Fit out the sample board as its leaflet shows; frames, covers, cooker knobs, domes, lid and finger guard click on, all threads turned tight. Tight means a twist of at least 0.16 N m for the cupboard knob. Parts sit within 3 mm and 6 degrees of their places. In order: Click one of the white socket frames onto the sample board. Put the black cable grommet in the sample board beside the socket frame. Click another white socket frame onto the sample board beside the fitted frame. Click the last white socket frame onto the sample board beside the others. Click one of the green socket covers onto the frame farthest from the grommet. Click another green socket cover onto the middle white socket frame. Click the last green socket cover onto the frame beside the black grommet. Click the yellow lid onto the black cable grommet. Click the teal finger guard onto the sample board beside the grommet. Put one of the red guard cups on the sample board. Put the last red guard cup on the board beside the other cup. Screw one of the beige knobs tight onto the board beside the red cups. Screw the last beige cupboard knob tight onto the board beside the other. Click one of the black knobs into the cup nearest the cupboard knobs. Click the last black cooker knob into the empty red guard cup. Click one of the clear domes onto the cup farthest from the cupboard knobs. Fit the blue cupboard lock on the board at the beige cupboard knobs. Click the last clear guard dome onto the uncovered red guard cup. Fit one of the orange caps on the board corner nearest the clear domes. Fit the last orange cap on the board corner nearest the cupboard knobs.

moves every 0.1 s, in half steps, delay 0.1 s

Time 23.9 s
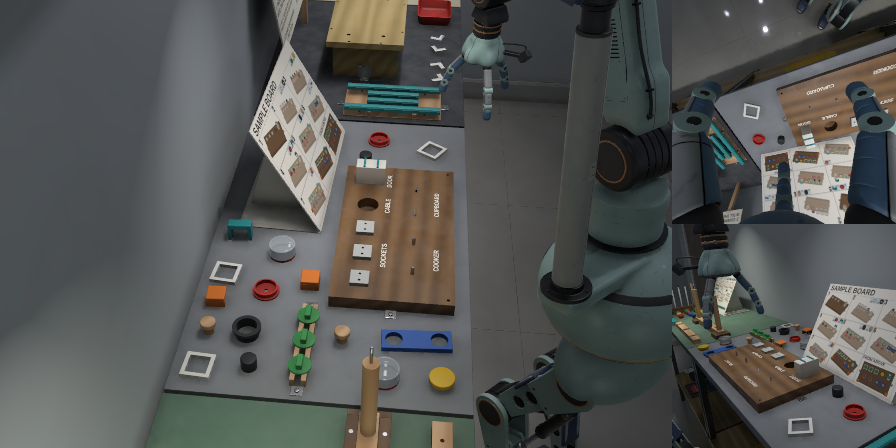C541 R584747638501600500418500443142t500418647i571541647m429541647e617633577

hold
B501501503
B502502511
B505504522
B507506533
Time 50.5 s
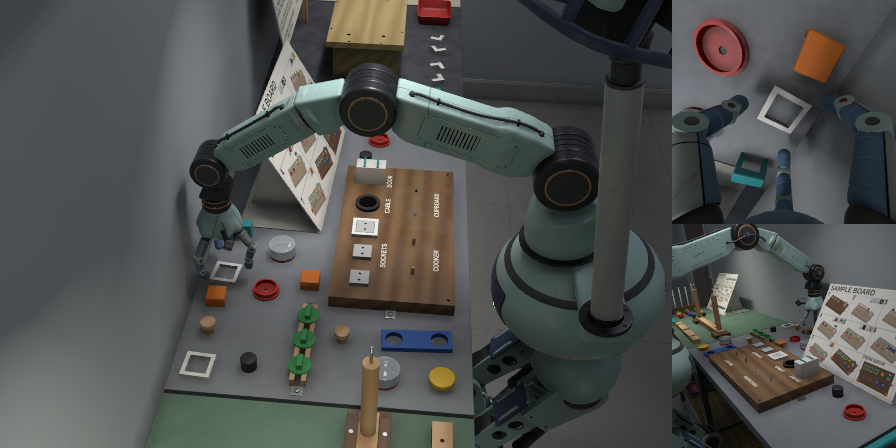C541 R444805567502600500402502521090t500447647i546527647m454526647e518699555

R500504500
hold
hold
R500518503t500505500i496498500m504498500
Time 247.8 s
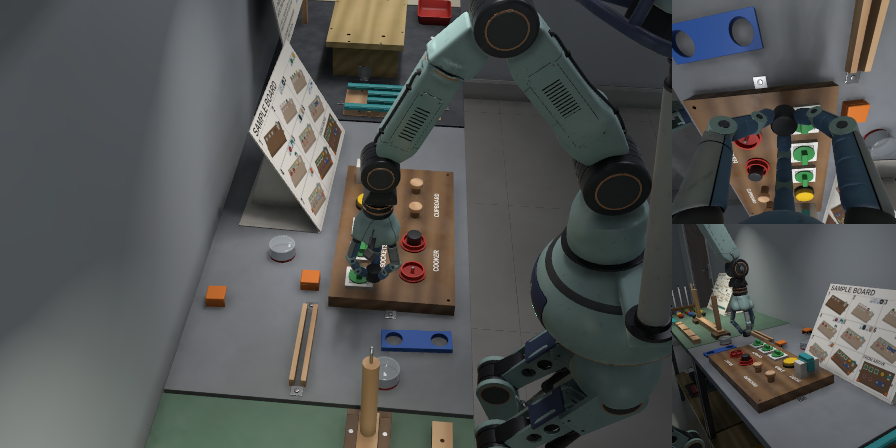C541 R523790545500600500426500567025t500480646i518510646m482510647e570652544

R587510558501512498500
R552524537500508497500
R522532517t500511495i487492493m515490492
R505526506t500510496i488493494m513491493
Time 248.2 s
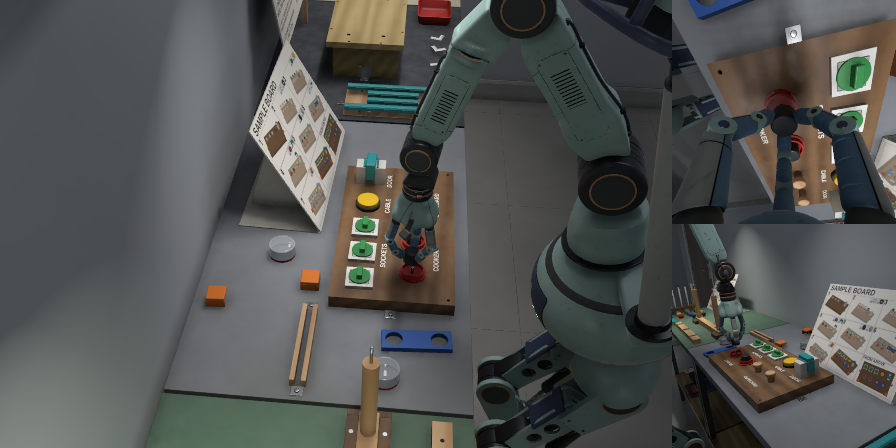C541 R544791558500600499434500575025t500480646i518510646m482510647e576648550

R502514501t500509496i489494495m512492494
hold
R500502500
hold
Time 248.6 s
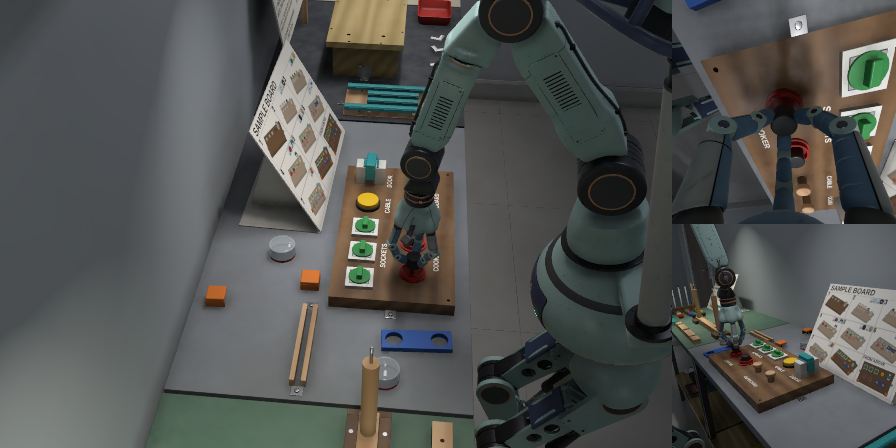C541 R545795559501600499434501575025t500479646i518510646m482510647e573651551

hold
hold
Rt500512495i487493493m515490492
R498504499t500518492i480488489m522486487
R498508499503500500500t500519491i478487487m524485485
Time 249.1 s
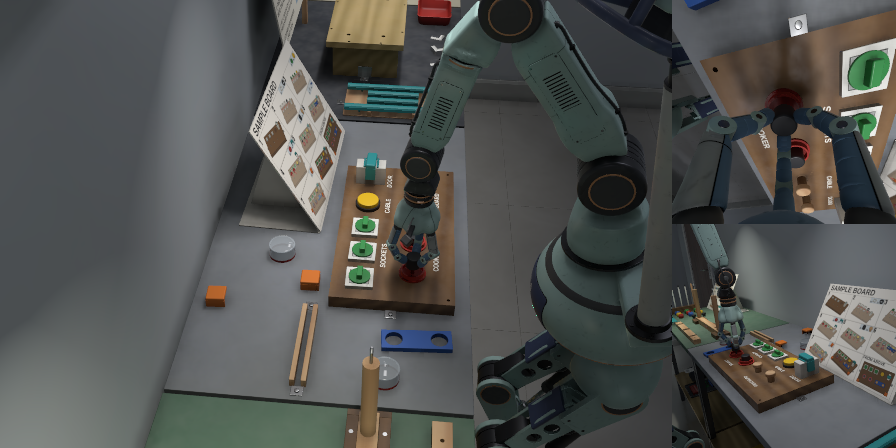C541 R545795559501600500434501575025t500479646i518510646m482510647e573651551

R498510499
R500510500
R500510500
R500512500
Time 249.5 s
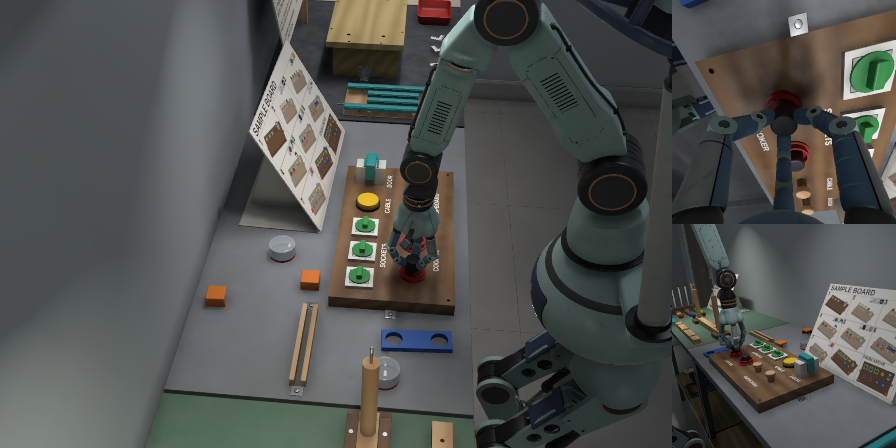C541 R544797559501600501434500575024t500480646i518510646m483510647e571652551

R499512502
R499512502
R500512500
R500512500t500522489i475486485m526484482
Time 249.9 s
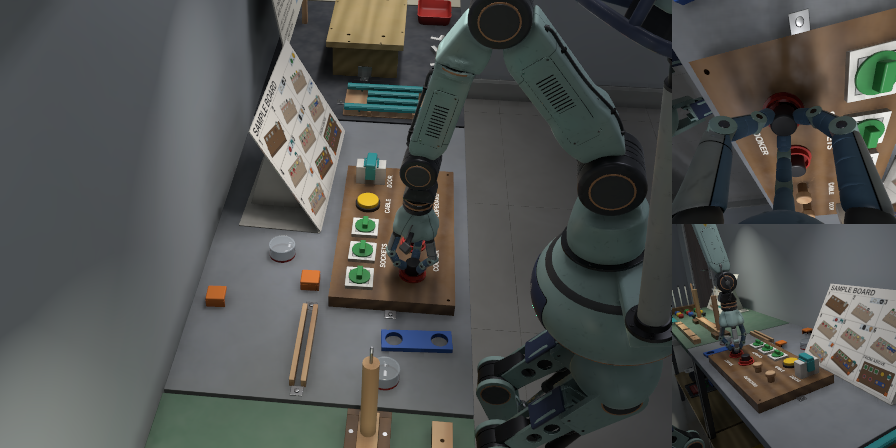C541 R544800559501600501434500575024t500480646i518510646m483510647e569654551

R500512500t500520490i477487486m525484484
R499518502t500523488i474485483m527483481
R499522502t500525486i471484480m530481478
R499524502t500526485i470483479m532482477
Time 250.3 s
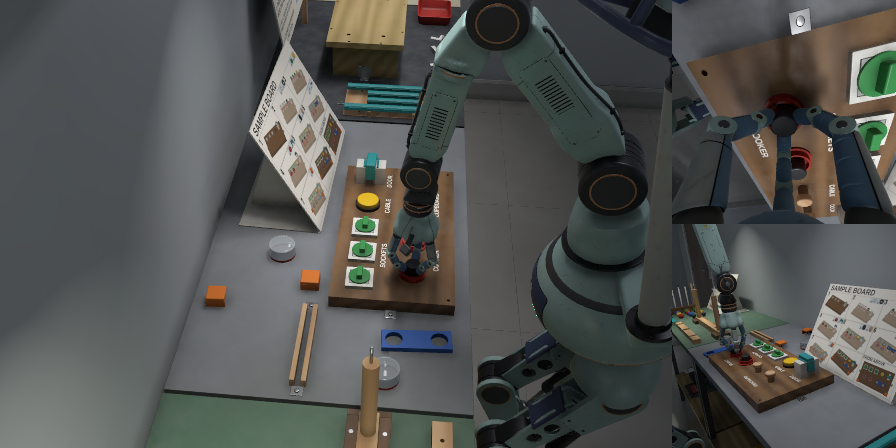C541 R544801559501600501434500575024t500480646i518510645m483510646e567655552

R499500502
hold
hold
hold
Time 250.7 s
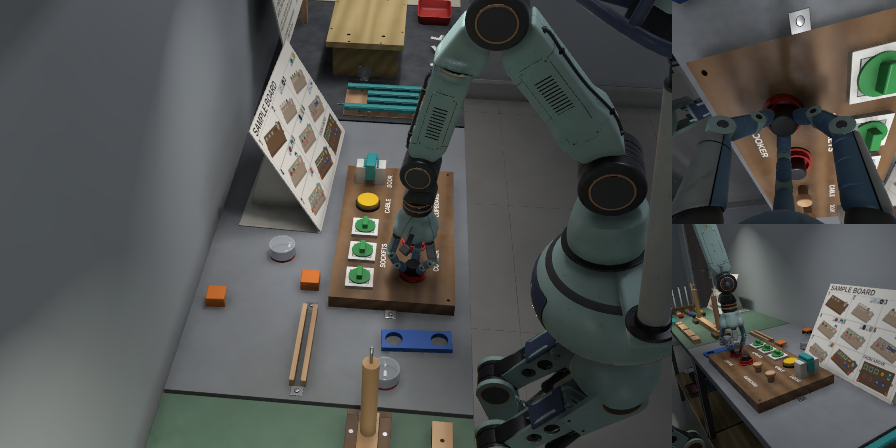C541 R544801559501600501434500575024t500480646i518509645m483510646e568655552

hold
hold
R497500500
R497496500
hold
hold
R500500500
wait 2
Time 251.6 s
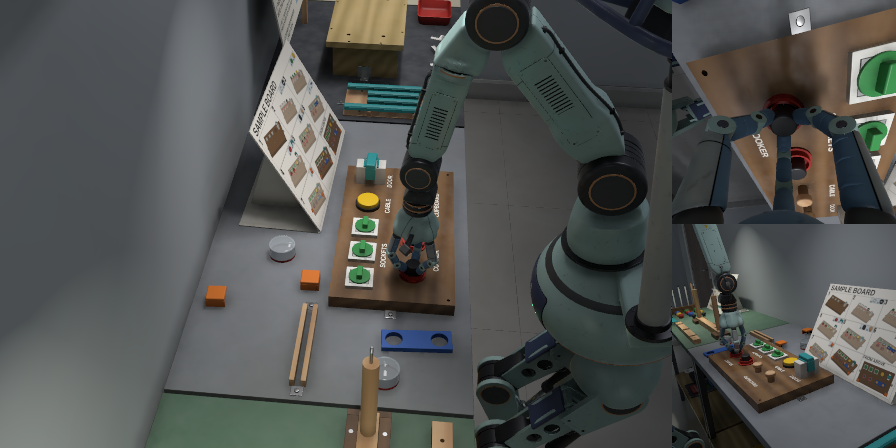C541 R544800559501600501434500575024t500480646i518509645m483510646e568655551

hold
R500498500t500522489i473486483m528484481
R497496500500502500500t500510496i488493494m513493494
Rt500499500i501500500m499500500
R498494499t500497500i502501500m498501500
R500476497499498502500t500496500i504502500m497502500
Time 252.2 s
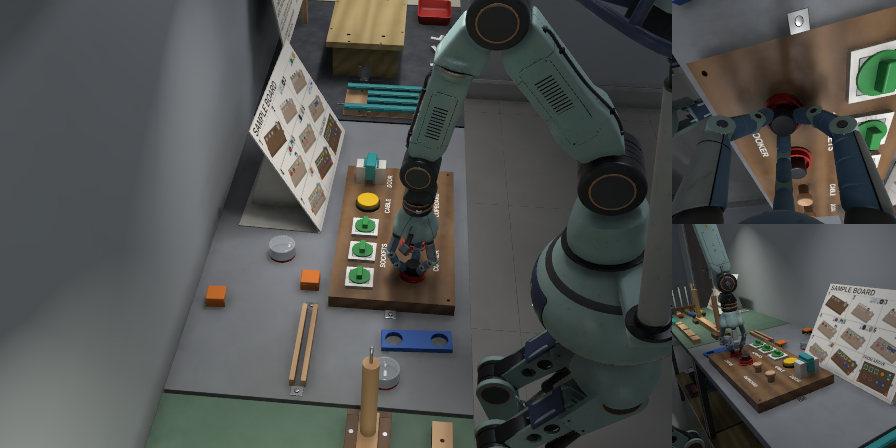C541 R544800559501600501435500576027t500477646i519510646m481510647e568654551

R497460488500492500500t500486500i512508500m487508499
R486458449500476500500t500475500i521513501m476514499
R471464408500462500500t500480500i519512501m480512500
R465478383498450499500m488507500
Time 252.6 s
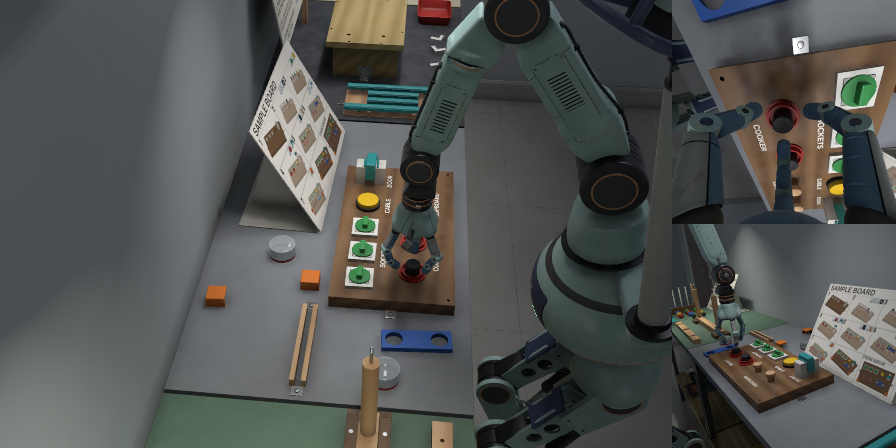C541 R543793554500600501428500570053t500464647i529516646m470517647e574650548

R464492375498440499500
R465500373498436499500t500499500
R465500373498436499500
R464502372497436500500
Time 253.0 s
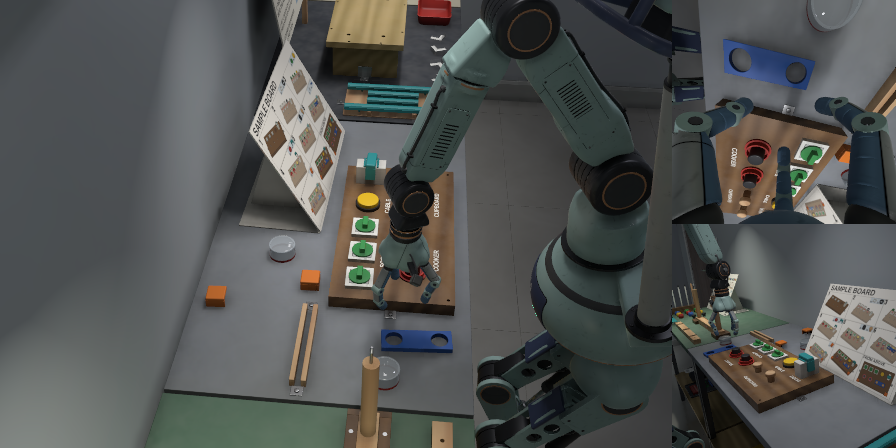C541 R535790529501600501406500535079t500453646i541524647m458524647e573650536

R464508375497440500500
R469520389497450500500
R474530408497462500500
R484536445498476499500
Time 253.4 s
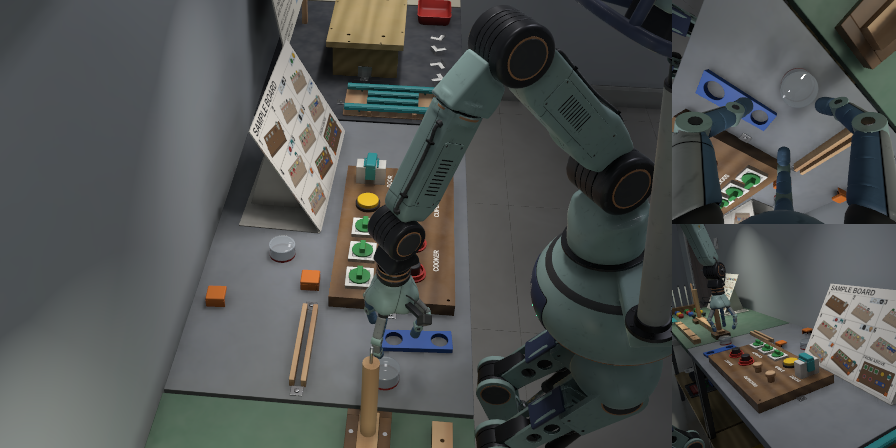C541 R528792503500600501400501492079t500452646i541524647m458524647e568655523

R492536477498488499500
R499524494
R500510500499500502500
R502504501
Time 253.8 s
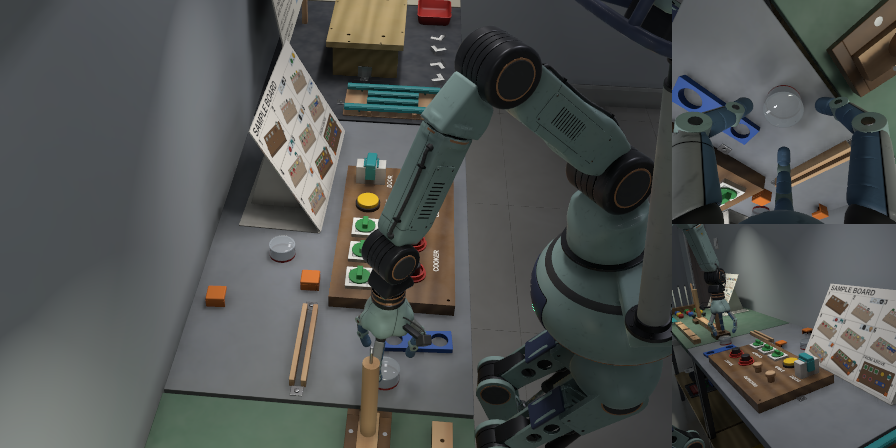C541 R526799495501600501402501480079t500452646i541524647m458524647e563661517

hold
hold
hold
R500524500t500505500i496497500m504498500
R500548500
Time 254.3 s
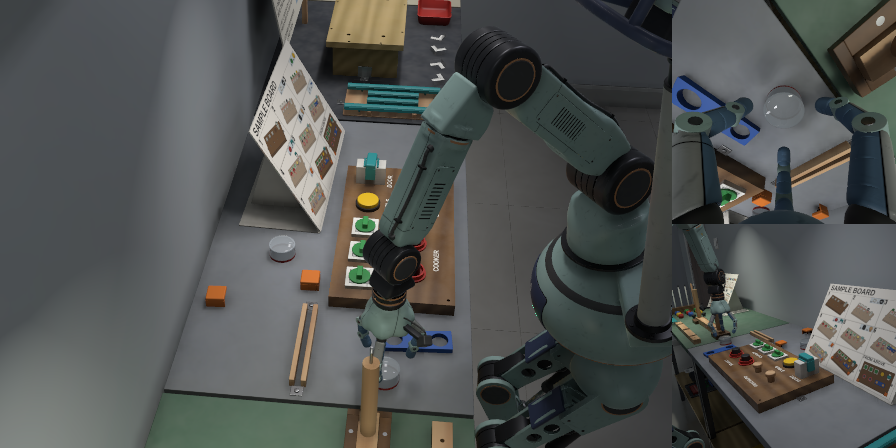C541 R526799495501600501402501481079t500452646i541524647m458524647e563661517

R500548500t500505500i496498500m504498500
R500534500t500505500i495498500m504498500
R502516501t500505500i495498500m504498500
R502506501t500505500i495497500m504497500
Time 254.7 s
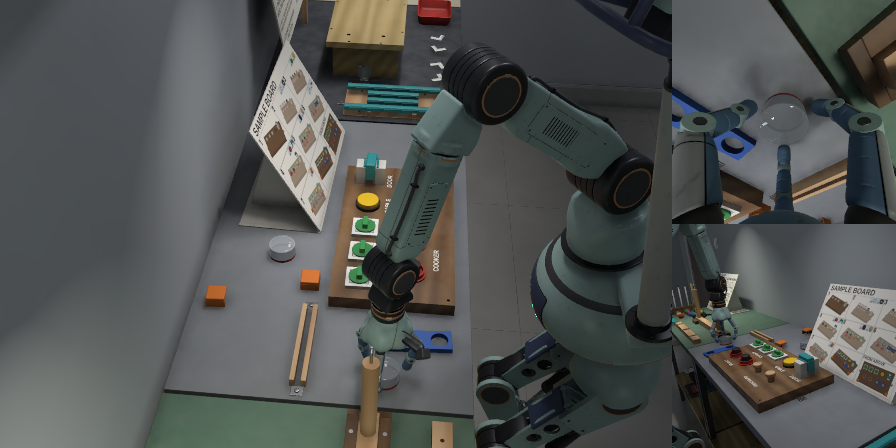C541 R526808495501600501402501481069t500458646i537521647m462522647e558667515

Rt500505500i495497500m504497500
Rt500505500i495497500m504497500
Rt500505500i495497500m505498500
Rt500499500i499499500m505498500
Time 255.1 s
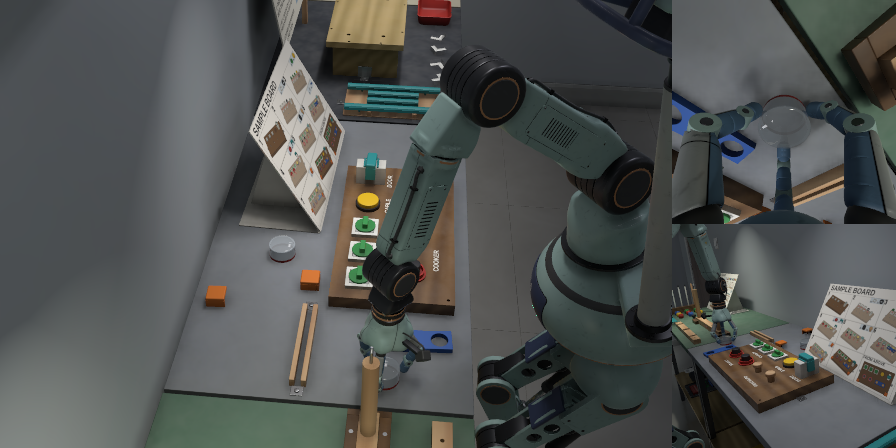C541 R526809495501600501402501481057t500465647i531518647m467519647e558668515

Rt500499500m505498500
Rt500506498i492495497m506496498
Rt500517495i480488492m517490493
Rt500525491i470483485m527484486
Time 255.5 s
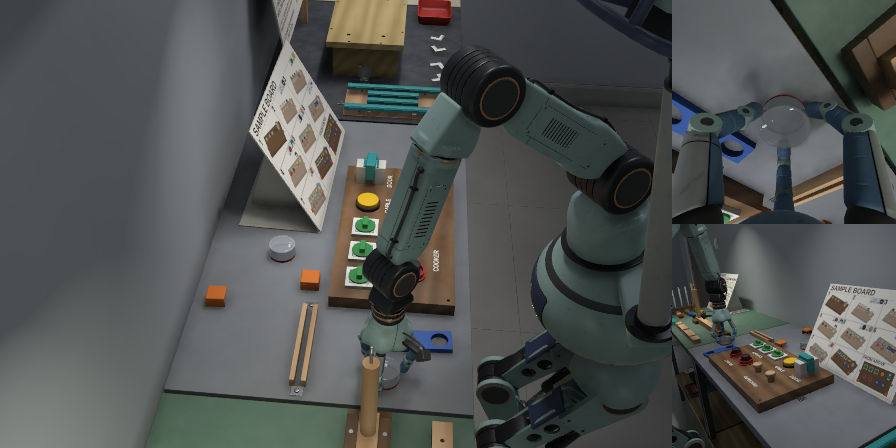C541 R526809495501600500402501481054t500465647i531518647m470517647e558668515

R500496500t500525490i469482484m529484485
R502480507500504500500
R506462519500508500500
R516454555500518500500t500524491
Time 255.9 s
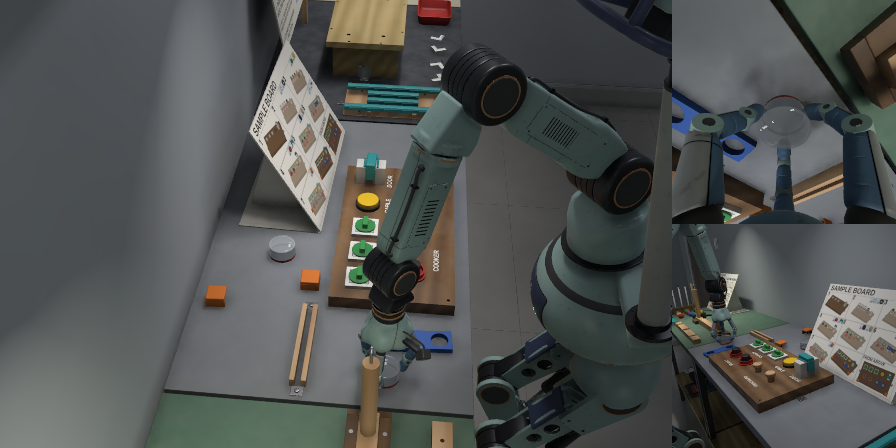C541 R526807496501600501402501482051t500467646i529518646m472517646e559666516

R527452590500530500500
R531460611500538500500
R534468618500542500500
R536472622501546498500
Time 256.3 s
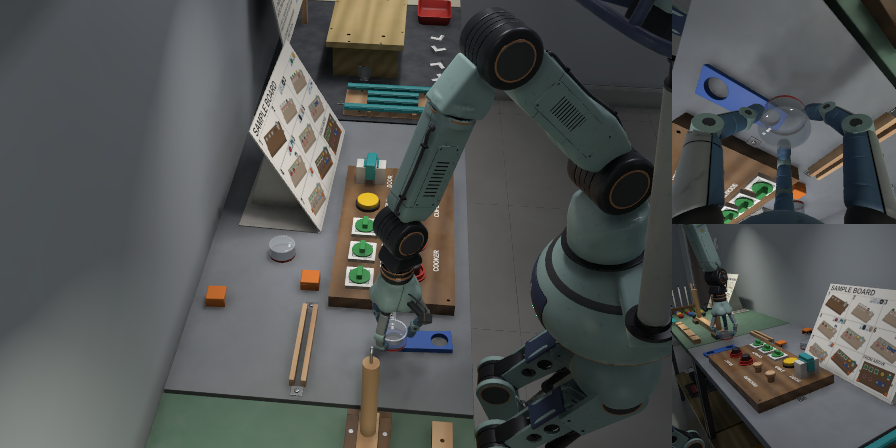C541 R531798513500600500400500502051t500467646i529518646m472517646e566656527

R536474625501548498500
R536476625501548498500
R536480622501544498500
R531494611503536500500
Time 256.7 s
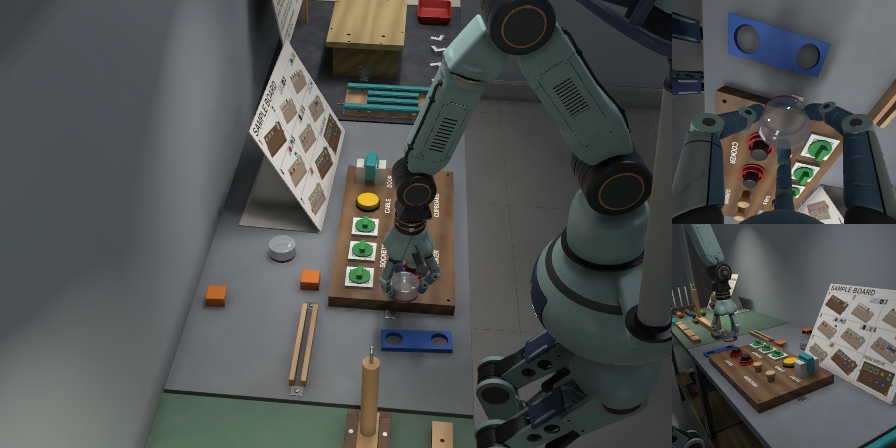C541 R539792539500600499407500536050t500467646i529518646m472517646e573649541

R527508593503526500500
R517522558501516498500
R506530525501508498500
R500524507
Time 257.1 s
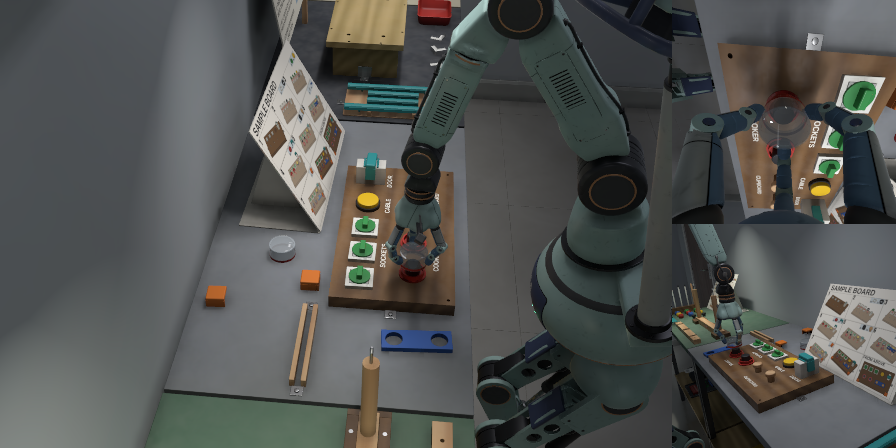C541 R544792557500600499416500554050t500467646i529518646m472517646e575649550

R499512502
R500504500
R500502500
R500502500
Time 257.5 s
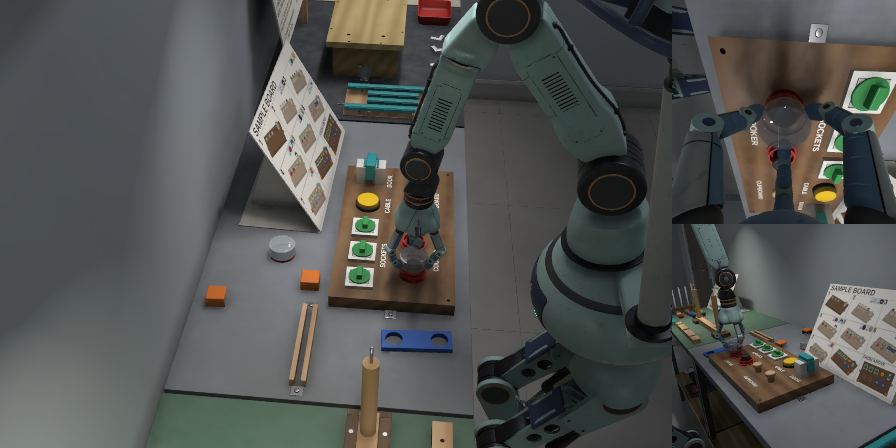C541 R545796559501600500417501555050t500467646i529518646m472517646e572651551

hold
hold
hold
R500502500t500526489i467479482m532483483
R501506498t500527489
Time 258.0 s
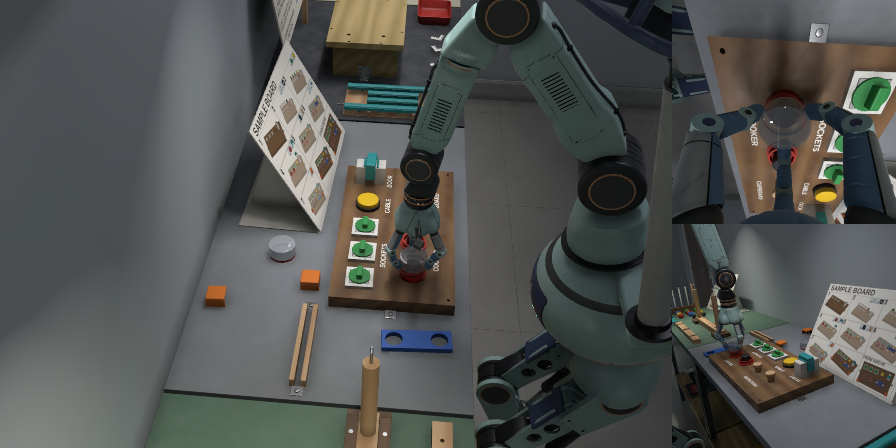C541 R545796559501600500417501555050t500467646i529518646m472517646e572652551

R501510498
R500510500
R500510500
R500512500
